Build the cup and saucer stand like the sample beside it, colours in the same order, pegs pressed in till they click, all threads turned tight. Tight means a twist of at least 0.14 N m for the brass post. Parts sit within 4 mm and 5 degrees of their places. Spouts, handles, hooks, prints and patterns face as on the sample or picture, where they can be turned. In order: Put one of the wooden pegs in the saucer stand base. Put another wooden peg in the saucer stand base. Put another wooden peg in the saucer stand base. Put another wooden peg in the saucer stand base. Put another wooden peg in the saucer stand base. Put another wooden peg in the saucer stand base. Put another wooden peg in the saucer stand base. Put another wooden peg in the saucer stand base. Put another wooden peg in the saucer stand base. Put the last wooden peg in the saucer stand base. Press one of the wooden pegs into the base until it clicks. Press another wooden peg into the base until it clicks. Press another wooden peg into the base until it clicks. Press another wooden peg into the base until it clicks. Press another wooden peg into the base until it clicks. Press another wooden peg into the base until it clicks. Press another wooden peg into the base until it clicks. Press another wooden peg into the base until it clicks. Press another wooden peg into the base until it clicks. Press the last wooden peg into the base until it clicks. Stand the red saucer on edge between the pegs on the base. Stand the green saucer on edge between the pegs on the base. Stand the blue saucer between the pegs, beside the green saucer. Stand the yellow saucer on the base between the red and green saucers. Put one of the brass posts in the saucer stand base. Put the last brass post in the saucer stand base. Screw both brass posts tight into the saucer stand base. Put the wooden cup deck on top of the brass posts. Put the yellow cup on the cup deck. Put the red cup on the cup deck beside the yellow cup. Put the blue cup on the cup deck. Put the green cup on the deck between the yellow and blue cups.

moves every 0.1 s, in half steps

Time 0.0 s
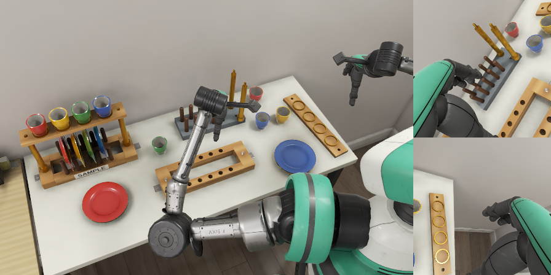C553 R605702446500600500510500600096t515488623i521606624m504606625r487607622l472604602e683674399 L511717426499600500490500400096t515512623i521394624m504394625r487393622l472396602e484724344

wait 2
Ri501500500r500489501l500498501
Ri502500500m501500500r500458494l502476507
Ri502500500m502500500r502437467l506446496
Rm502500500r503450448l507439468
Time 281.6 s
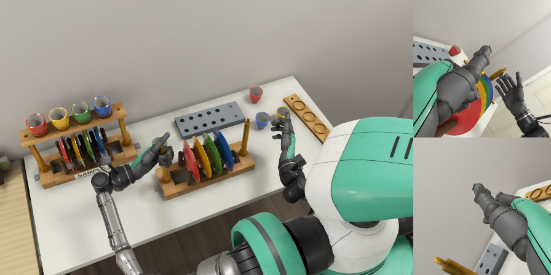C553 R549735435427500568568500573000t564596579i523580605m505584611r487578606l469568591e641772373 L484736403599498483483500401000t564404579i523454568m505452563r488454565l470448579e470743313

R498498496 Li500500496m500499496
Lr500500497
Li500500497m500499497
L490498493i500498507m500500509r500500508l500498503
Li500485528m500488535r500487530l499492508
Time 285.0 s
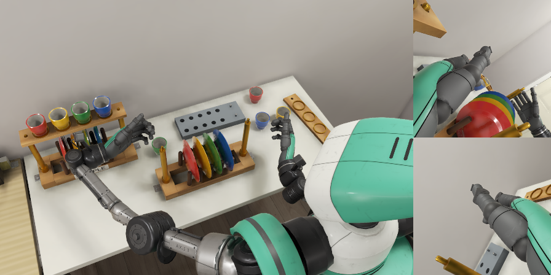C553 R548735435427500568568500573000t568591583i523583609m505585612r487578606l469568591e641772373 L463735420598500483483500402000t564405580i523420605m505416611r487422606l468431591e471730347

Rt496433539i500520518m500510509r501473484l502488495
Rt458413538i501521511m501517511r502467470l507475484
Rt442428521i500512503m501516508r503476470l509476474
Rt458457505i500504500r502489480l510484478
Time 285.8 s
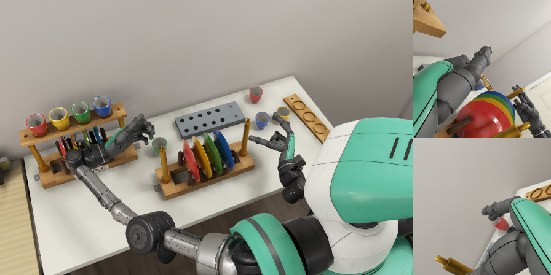C553 R548735435427500568568500573096t516488623i524606624m506606625r490540567l479539560e641772373 L463735420599500483483500401000t564405580i523420605m505416611r487422606l468431591e471730347

R522508514487502487500t498511501i500491501m500490500l500500499
R538514526479506479500t499514501i500488501m500487500
R546516533475508473500t500505501i500495501m500499501
R546516533475508473500t500516501i500492501m500493500r500500498l500500499
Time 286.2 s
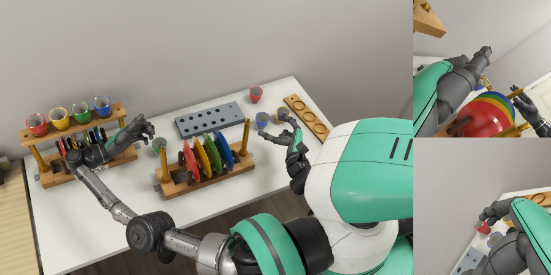C553 R555739439430518569570500571079t515501625i523595626m506595625r490540566l479539560e643772373 L463735420599500483483500401000t564405580i523420605m505416611r487422606l468431591e471730347

R544514531474508475500t500503500i500498500m500496500r500500499l501500500e494500511
R544516531473508476500t500499499m500496500r500500501e489500517
R543516533473508476500t500495499i500500499m500498500r500500501e485500519
R543516533474508475500t500509500i500497500m500494500r500500499l500500499e481498518
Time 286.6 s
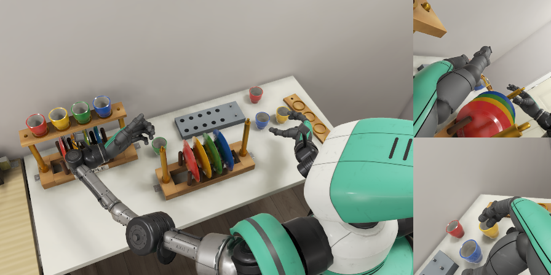C553 R564743446439543567574501567074t515503625i523592626m506592626r490540566l479539560e641772375 L463735420598500483483500402000t564405580i523420605m505416611r487422606l468431591e470730347

R543514533472508474500t500499500i500501500m500499500r500500499l499500500e479496521
R543516533471508475500t500498500i500499500r500500501l500501500e478494526
R542516535471508478500r500500501l500500501e477494530
R543518536471508478500e479492534
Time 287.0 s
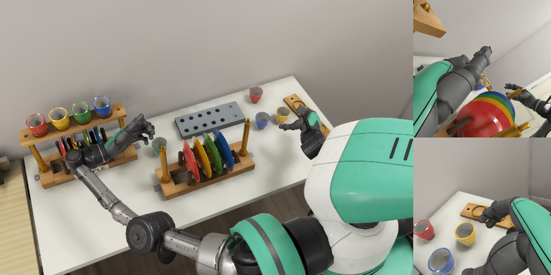C553 R575748454453568557578501563071t515504625i523590626m506591626r490540566l478539560e637771380 L463735420599500483483500401000t564405580i523420605m505416611r487422606l468431591e470730347

R543518536473508476500 L500500500
R543518536473508476500
R542518535471508478500
R542516535469508478500e474486533
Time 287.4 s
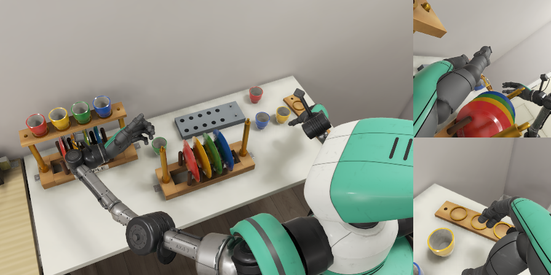C553 R584753461469585543581500559072t515503625i523590626m506591626r490540566l478539560e633768388 L463735420599500483483500401000t564405580i523420605m505416611r487422606l468431591e470730347

R543518536469508478500e447494513
R542520537470508480500e426498494
R539526535470508480500e422494493
R539526535471508478500e433486502
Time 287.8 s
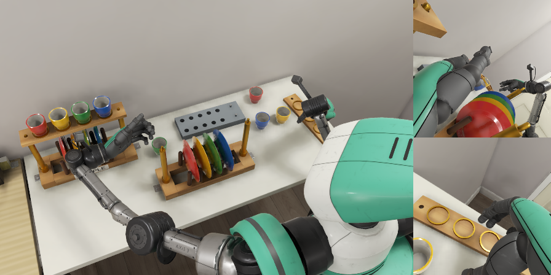C553 R593758467484596524584501554072t515503625i523590626m506591626r490540566l478539560e620767389 L463735420599500483483500401000t564405580i523420605m505416611r487422606l468431591e470730347

R538530532470508480500e446482511
R535534530472508481500e458480518
R528542526473506482500e471484518
R518542519477506484500e482486514
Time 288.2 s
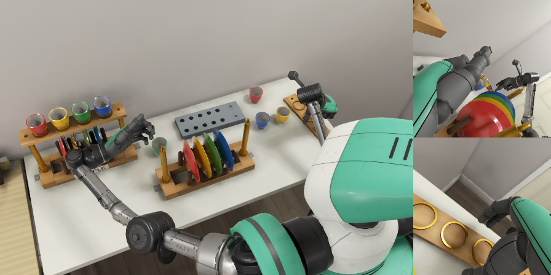C553 R601766473497600503587501550072t515503625i523590626m506591626r490540566l478539560e611763392 L463736420599500483483500401000t564405580i523420605m505416611r487422606l468431591e470730347

R510526507e491492508
hold
R501500498500500500500
hold
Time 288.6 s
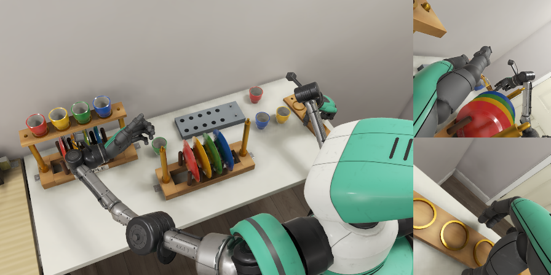C553 R601769473500600500587500549072t515503625i523590626m506591626r490540566l478539560e610762393 L463735420599500483483500401000t564405580i523420605m505416611r487422606l468431591e470730347

hold
hold
R503516502e513506500
R506530505e526510500
R505534504e527510498
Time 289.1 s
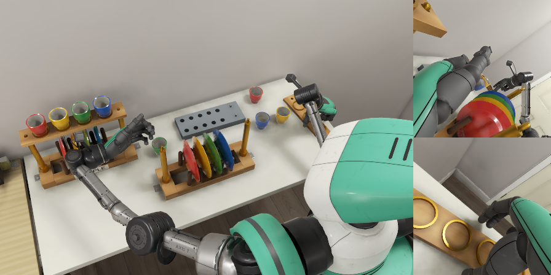C553 R602771473500600500587500549072t515503625i523590626m506591626r490540566l478539560e612763393 L463736420598500483483500402000t564405580i523420605m505416611r487422606l468431591e470730347

R502526501e520506497
R500516500e512504497
hold
hold
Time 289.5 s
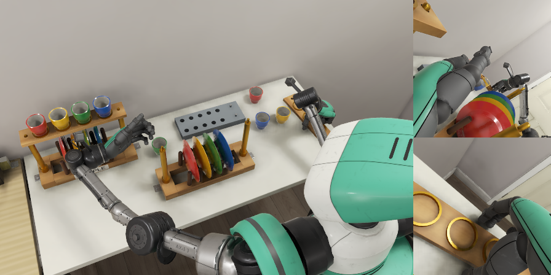C553 R602775474500600500587500549072t515503625i523590626m506591625r490540566l478539560e615764393 L463735420599500483483500401000t564405580i523420605m505416611r487422606l468431591e470730347

Rm501499500
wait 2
Rt500504500i500496500m500495500
Rt500509500i500490500m500489500
Rt500510500i500489500m500488500
Rt500509500i500489500m500488500
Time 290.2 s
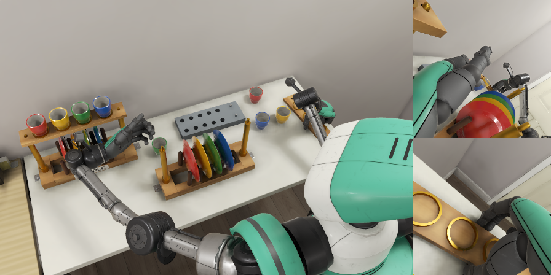C553 R602775474500600500587500549059t515509625i523583626m507584625r490540566l478539560e615764393 L463735420599500483483500401000t564405580i523420605m505416611r487422606l468431591e470730347

Rt500509500i500495500m500495500
Rt500502500i500499500m500499500l501500499
Rt501510499i500497499m500497499r500500497l501500498
Rt501516498i499494499m499493498l501500497
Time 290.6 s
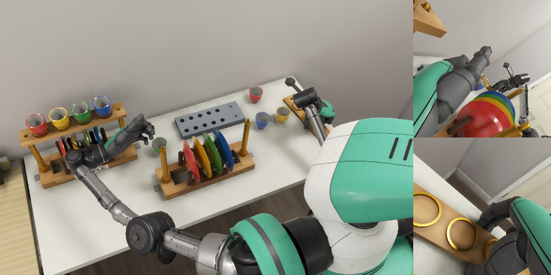C553 R602775474500600500587500549052t515512625i524579626m507579625r490540565l479539559e615764393 L463735420599500483483500401000t564405580i523420605m505416611r487422606l468431591e470730347

R500490500t501517498i499493499r500500497
R500480500t501518497i499490499m499490498r500500497l501500497
R500464500i500489499m500489498r500500497e479492504
R500452503r500500497l501500498e462484506
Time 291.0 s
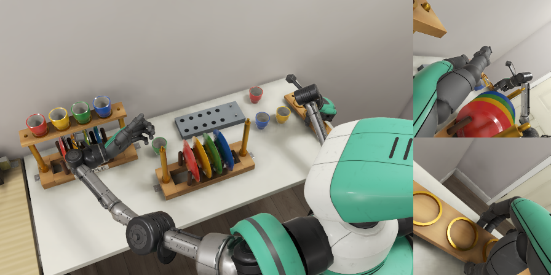C553 R602772474500600500587501549051t515513625i523579625m506579625r490540562l479539556e613763394 L463735421599500483483500401000t564405580i523420605m505416611r487422606l468431591e470730347

R492434527m500490498r500500497l500500498e454466527
R485426549501498498500e459452549
R486444545501486498500i499491499r500501497l500501498e489466544
R493470525500472500500e522492524
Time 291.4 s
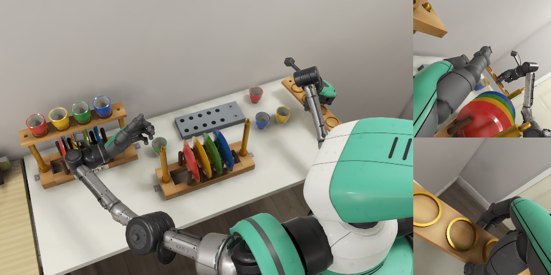C553 R599759481500600500585500552051t515512624i524578626m506578625r490540559l479539553e606755401 L463736421599500483483500401000t564405580i523420605m505416611r487422606l468431591e470730347

R499484512500464500500e540506513
R498486506502462501500m500491498r499501499l500501499e544508509
R498490506502462501500e536508505
R495490509500462500500
